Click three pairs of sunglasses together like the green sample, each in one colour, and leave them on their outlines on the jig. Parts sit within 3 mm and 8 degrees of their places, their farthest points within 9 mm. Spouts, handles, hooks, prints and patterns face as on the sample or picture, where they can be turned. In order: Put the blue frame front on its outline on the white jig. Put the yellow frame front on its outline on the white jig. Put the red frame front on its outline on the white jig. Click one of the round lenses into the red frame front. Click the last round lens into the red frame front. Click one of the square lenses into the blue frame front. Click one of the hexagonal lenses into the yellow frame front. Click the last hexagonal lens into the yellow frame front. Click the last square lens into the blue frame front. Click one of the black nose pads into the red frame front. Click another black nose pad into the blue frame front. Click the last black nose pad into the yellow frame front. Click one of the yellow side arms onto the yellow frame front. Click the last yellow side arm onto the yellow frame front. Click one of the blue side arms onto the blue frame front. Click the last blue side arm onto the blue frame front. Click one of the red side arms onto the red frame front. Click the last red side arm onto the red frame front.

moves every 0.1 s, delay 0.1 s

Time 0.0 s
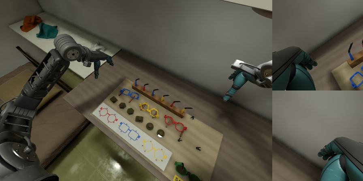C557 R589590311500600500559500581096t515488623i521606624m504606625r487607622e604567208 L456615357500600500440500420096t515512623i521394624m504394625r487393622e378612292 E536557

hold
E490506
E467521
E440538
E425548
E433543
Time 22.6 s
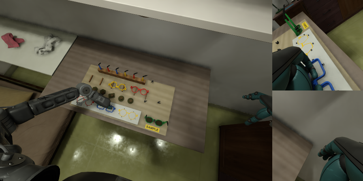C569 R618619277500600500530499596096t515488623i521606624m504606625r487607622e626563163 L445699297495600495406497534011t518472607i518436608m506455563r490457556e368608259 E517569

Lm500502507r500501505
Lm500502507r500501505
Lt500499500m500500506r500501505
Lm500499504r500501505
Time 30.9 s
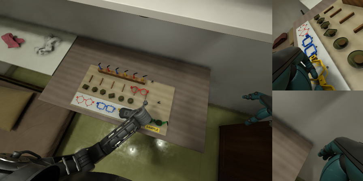C569 R618619277500600500530499596096t515488623i521606624m504606625r487607622e626563163 L484695284502600500596498471009t518471607i518438609m507455563r490457556e437647219 E517569

L500504500e496501504
L499505500500500499500e495501505
L499505500
L500505500
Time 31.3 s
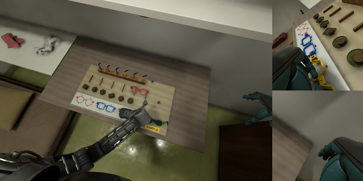C569 R618619277500600500530499596096t515488623i521606624m504606625r487607622e626563163 L484697284503600500596497471009t518471607i518438609m507455563r490457556e436647221 E517569

L500505499
L500504500
L500504500
L500504500
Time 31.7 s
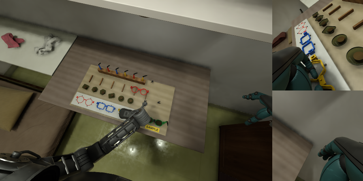C569 R618619277500600500530499596096t515488623i521606624m504606625r487607622e626563163 L484699284503600500596497471009t518471607i518438609m507455563r490457556e436647220 E517569

L500504500t500495497i501505497
L500503500t500498499i500502499
Lt500501500i500499500
Lt500504501i500497500
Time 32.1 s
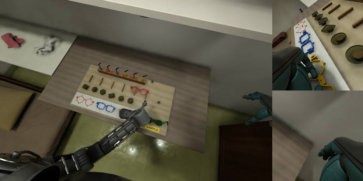C569 R618619277500600500530499596096t515488623i521606624m504606625r487607622e626563163 L484700284503600500596497472009t518471607i518437608m507455563r490457556e436647220 E517569

Lt500505500i500496500
Lt500502500
Li500497500m500501504r500501503
Lt500499499i500499499m500501506r500502506
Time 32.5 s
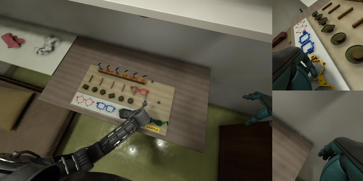C569 R618619277500600500530499596096t515488623i521606624m504606625r487607622e626563163 L484700284503600500596497471015t518474607i518433608m507456564r490458557e436647220 E517569

Lm500500507r500502506
Lm500500506r500501505
Lm500500505r500500504
Lr500500503
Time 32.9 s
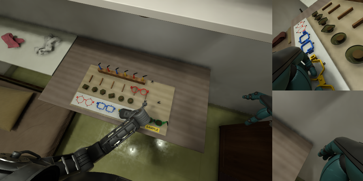C569 R618619277500600500530499596096t515488623i521606624m504606625r487607622e626563163 L484700284503600500596497471014t518474606i518433608m507456571r490460564e436647220 E517569

Lm500500502
hold
L500495500
L500487501500502500500
L501483502500507500500
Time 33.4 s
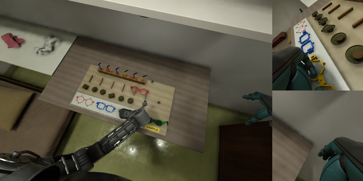C569 R618619277500600500530499596096t515488623i521606624m504606625r487607622e626563163 L484698284503600500596497471014t518474606i518433607m507457574r490460566e436647220 E517569

L502485505500515500500
L504489509500523500500
L506491513500529500500
L507493516501532500500e471500521
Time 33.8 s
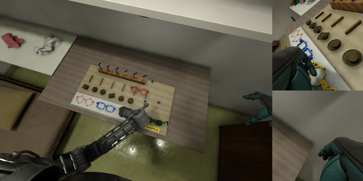C569 R618619277500600500530500596096t515488623i521606624m504606625r487607622e626563163 L485693286503600499587497450014t518474606i518433607m507457574r490460566e429648224 E517569

L508494517501534500500
L508495517500534500500
L508496517500534500500
L509497518500534499500
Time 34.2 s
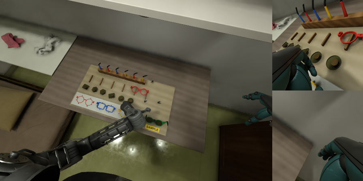C569 R618619277500600500530500596096t515488623i521606624m504606625r487607622e626563163 L488690293502600499555498416014t518474606i518433607m507457574r490460566e418646233 E517569

L508497518500534499500e471491525
L508498518500534499500e472489527
L508498518500534500500e473487527
L509499518500534500500e475486527
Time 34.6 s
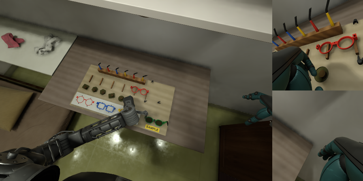C569 R618619277500600501530499596096t515488623i521606624m504606625r487607622e626563163 L492690300501600498510498401014t518474606i518433607m507457574r490460566e407642243 E517569

L509498518500534499500e477485528
L508499518500534499500e478483529
L508499518500534499500e481482531
L508500518500534499500e485480532
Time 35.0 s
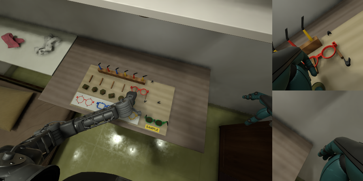C569 R618619277500600500530500596096t515488623i521606624m504606625r487607622e626563163 L495689306501600498469498405014t518474606i518433607m507457574r490460566e401638251 E517569

L509500518500534499500e488479533
L508500518500534499500e492478534
L509500517500534500500e497477536
L508501518500534500500
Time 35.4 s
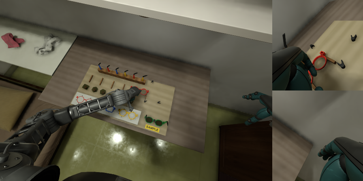C569 R618619277500600500530499596096t515488623i521606624m504606625r487607622e626563163 L498689314500600498425499434014t518474606i518433607m507457574r490460566e396628268 E517569

L509501518500534499500
L508501519500534499500
L508501518500534499500
L509501518500534500500
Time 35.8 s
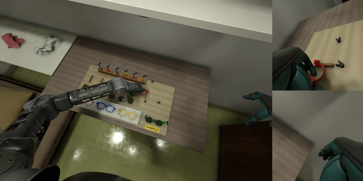C569 R618619277500600500530499596096t515488623i521606624m504606625r487607622e626563163 L502690321500600499403499474014t518474606i518433607m507457574r490460566e400619281 E517569

L509502517499533500500
L508501514499530500500
L507501512500525499500
L504501508500518499500
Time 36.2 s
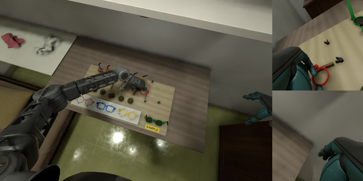C569 R618619277500600500530499596096t515488623i521606624m504606625r487607622e626563163 L504690327499600499401499513014t518474606i518433607m507457574r490460566e409617287 E517569

hold
L500501500
hold
hold
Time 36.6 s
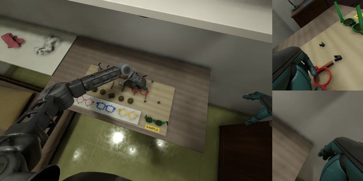C569 R618619277500600500530499596096t515488623i521606624m504606625r487607622e626563163 L506691329500600499404500528014t518474606i518433607m507457574r490460566e415617289 E517569

L501510499501500500500
L500520499
L500526498
L500522499
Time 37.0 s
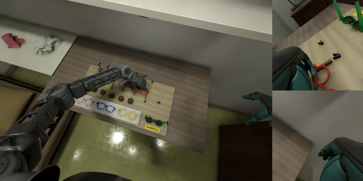C569 R618619277500600500530499596096t515488623i521606624m504606625r487607622e626563163 L506694329500600499404500528014t518474606i518433607m507457574r490460566e416618288 E517569

L500513501
L500505501
hold
hold
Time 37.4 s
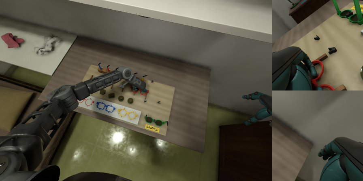C569 R618619277500600500530499596096t515488623i521606624m504606625r487607622e626563163 L506700329500600499404500528014t518474606i518433607m507457574r490460566e419621287 E517569

Lt500495500i500505500
hold
Li500505500
Lt500498500i501505500
Lt500501499i500502499
Lt500498498i501504498m500500498r500500498
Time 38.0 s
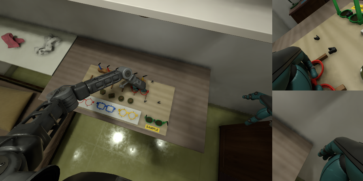C569 R618619277500600500530499596096t515488623i521606624m504606625r487607622e626563163 L506700329500600499404500528009t517471607i518437608m507457574r490460566e418620287 E517569

Lt500495497i501505497m500500497r500500497
Lm500500497r500500497
Lt500493497i501507497m500500497r500500497
Lm500500497r500500497
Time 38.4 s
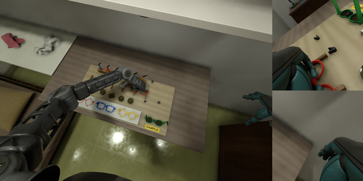C569 R618619277500600500530499596096t515488623i521606624m504606625r487607622e626563163 L506700329500600499404500528008t518470606i518437608m507456571r490460563e418621287 E517569

L501496500m500500497r500500497
L501490500
L500488500m500500497r500499497
hold
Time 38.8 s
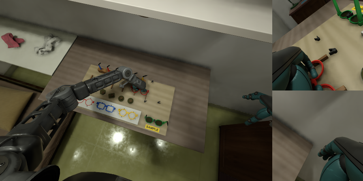C569 R618619277500600500530499596096t515488623i521606624m504606625r487607622e626563163 L506699329500600499404500528008t518470607i518437608m507456568r490460560e418620287 E517569

Lm500500497r500499498
hold
Lm500499498r500499499
L498498500
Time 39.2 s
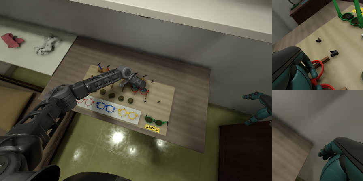C569 R618619277500600500530499596096t515488623i521606624m504606625r487607622e626563163 L506697329500600499404500528008t518470607i518437608m507456564r490458557e417620288 E517569

L488494498
L475489495
L457487492
L445487489
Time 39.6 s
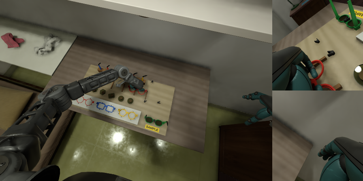C569 R618619277500600501530499596096t515488623i521606624m504606625r487607622e626563163 L499694328500600500404500528009t518470607i518437608m507455563r490458556e412619287 E517569

L438489488
L437492488499501500500e448481483
L437495488e452478482
L437496488499501501500
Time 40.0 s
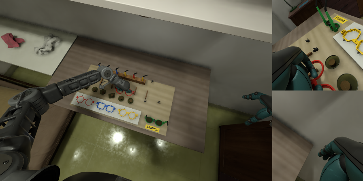C569 R618619277500600501530499596096t515488623i521606624m504606625r487607622e626563163 L472690322500600499404500529009t518470607i518437608m507455563r490458556e386611279 E517569

L436498487
L436499487
L436501487
L437502488500501500500
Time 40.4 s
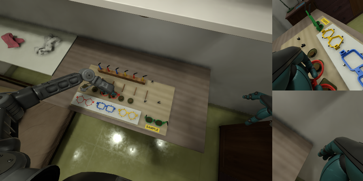C569 R618619277500600501530499596096t515488623i521606624m504606625r487607622e626563163 L450689318499600499404500529009t518470607i518437608m507455563r490458556e374604272 E517569

L437504488
L437505488499501500500
L437507488
L440510488
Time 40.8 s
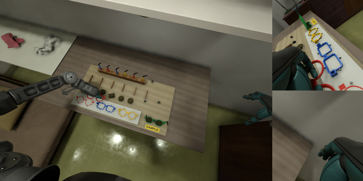C569 R618619277500600501530499596096t515488623i521606624m504606625r487607622e626563163 L422691312500600499405500530009t518470607i518437608m507455563r490458556e362591262 E517569

L450512490
L463512493500501501500
L481508497
L493504499
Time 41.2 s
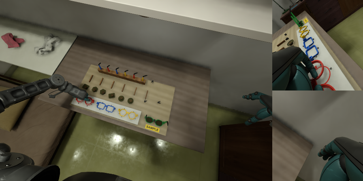C569 R618619277500600501530499596096t515488623i521606624m504606625r487607622e626563163 L406695309499600499405500531009t518470607i518437608m507455563r490458556e359588260 E517569

hold
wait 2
L501500500
L501502499499500500500
L501504499
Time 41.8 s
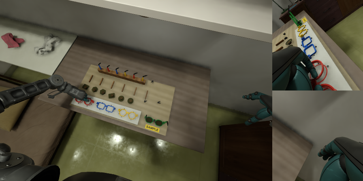C569 R618619277500600500530499596096t515488623i521606624m504606625r487607622e626563163 L406695309499600498405500531009t518470607i518437608m507455563r490458556e359588260 E517569

L500505499
L500505500
L499504500
L500504500
